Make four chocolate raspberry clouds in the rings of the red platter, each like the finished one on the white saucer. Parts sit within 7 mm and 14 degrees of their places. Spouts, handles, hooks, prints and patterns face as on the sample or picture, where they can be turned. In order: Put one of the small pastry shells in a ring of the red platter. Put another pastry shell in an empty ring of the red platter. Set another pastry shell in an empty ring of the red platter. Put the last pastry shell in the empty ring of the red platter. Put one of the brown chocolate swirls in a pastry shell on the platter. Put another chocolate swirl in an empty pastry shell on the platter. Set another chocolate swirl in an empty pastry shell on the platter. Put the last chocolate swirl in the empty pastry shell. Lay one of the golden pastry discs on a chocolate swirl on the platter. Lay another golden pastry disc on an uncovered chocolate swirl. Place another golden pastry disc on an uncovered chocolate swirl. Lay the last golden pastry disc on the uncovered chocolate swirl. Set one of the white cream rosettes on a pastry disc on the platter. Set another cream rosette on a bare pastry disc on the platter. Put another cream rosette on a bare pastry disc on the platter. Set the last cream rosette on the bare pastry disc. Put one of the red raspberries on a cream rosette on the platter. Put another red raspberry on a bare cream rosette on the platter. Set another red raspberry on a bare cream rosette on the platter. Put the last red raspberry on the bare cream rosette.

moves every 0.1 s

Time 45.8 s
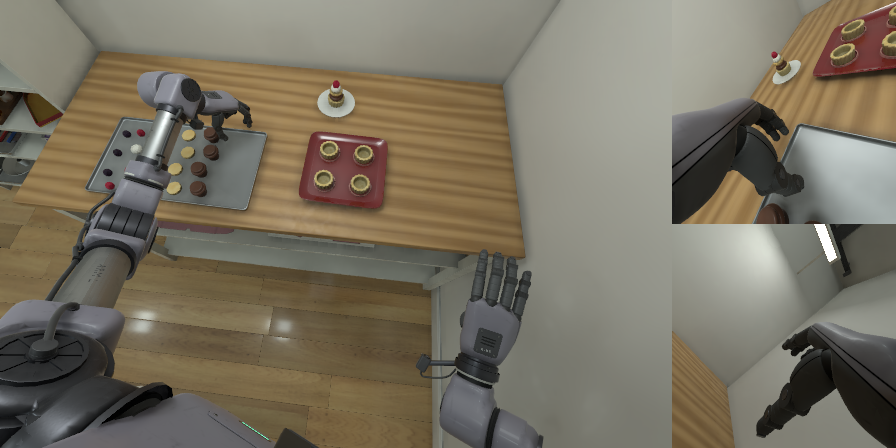C569 R569630272544544578494414551096t515488623i526605624m505606625r484606622l460602603e547641141 L426664389501600500426500432062t515492624i524415625m505415625r489460566l473462559e404621293

L448500508
L452500507
L464501505
L475502504
L489502502
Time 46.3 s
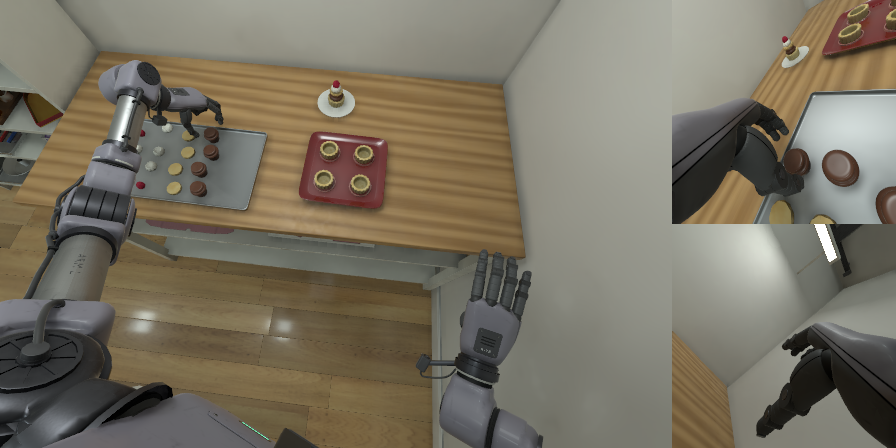C569 R569630272545544578494414551096t515488623i526605624m505606625r484606622l460602603e547641141 L407665392501600500426501433062t515492624i524415625m505415625r489460566l473463559e399612298

hold
hold
L500507500500500501500t500498500i500502500m500502500
L500514501501500502500t500494500i500505500m500505500
L501518500
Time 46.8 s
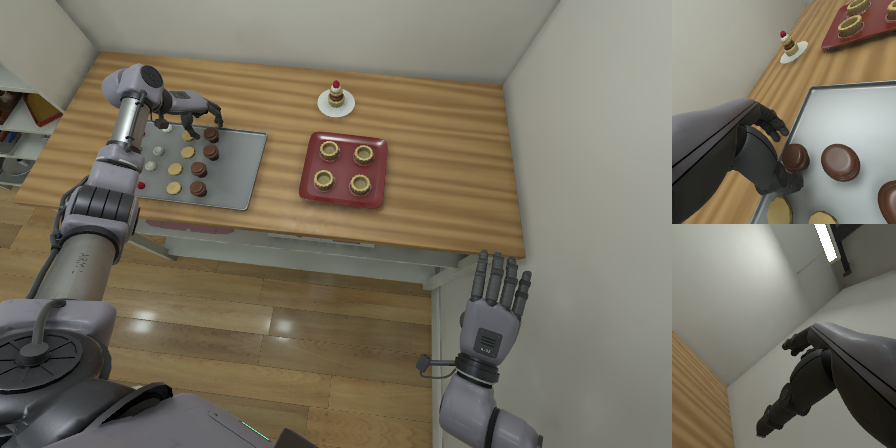C569 R569630272545544578494414551096t515488623i526605624m505606625r484606622l460602603e547641141 L406668392499600500426500433056t515488624i524418625m505418625r489460566l473463559e400612298

L501517500t500495500i500505500m500505500
L500511500t500496500i500505500m500505500
L500505501t500496500i500505500m500505500
Lt500496500i500505500m500505500
Lt500496500i500505500m500505500
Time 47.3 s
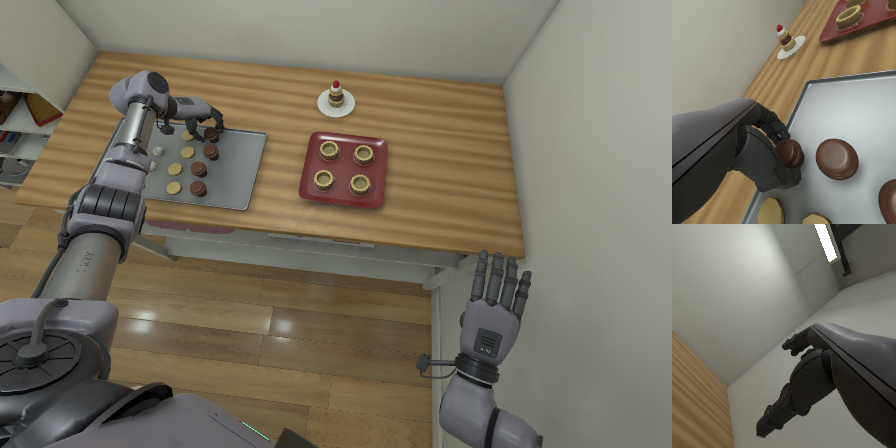C569 R569630272545544578494414551096t515488623i526605624m505606625r484606622l460602603e547641141 L407673392499600501426500433042t515482624i523425625m505425625r489460566l473463559e402613299

L500501499t500496500i500505500m500505500
Lt500501500i500501500m500505500
Lt500498500i500501500m500501500
Lt500493499i500503499m500502499r500500498l500500498
Lt500491499r500500497
Li500504499m500503499l500500497
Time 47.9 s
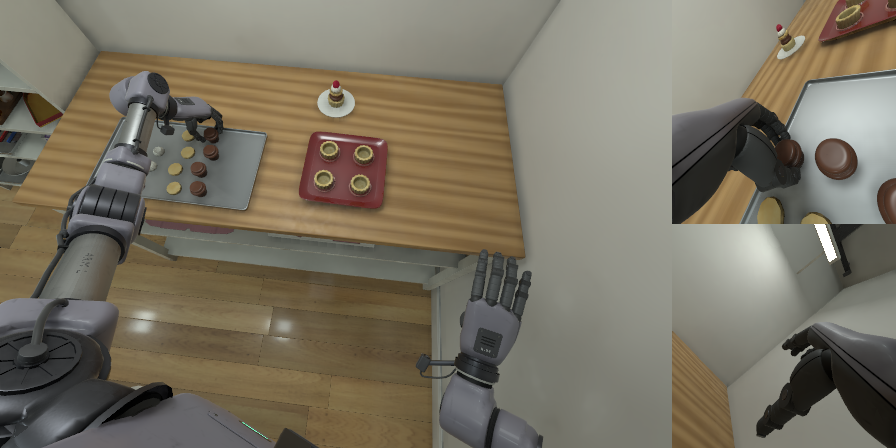C569 R569630272545544578494414551096t515488623i526605624m505606625r484606622l460602603e547641141 L407673392499600500426500433039t515481624i523427625m505427625r489460564l473462558e402613299

L500499500t501492499m500504499r500500497
L500491500r500500497l500500498
L502482500l500500498
L510472499500502500500r500500497l500500498
L521469497500504499500
